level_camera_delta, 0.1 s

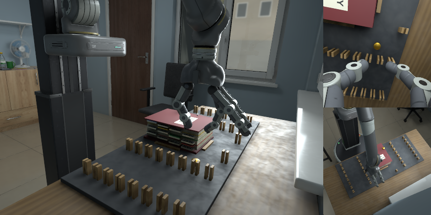R 109 195 547, 0 100 0, 90 0 -43, 34, tips 0 -30 176, 30 124 157, 0 28 178, -30 125 157. Base. Camera 342, 1 27 96, 100 -4 0

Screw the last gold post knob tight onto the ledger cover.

R501506502500499500501t500500499i500499500m500500500r500500500 B500500500
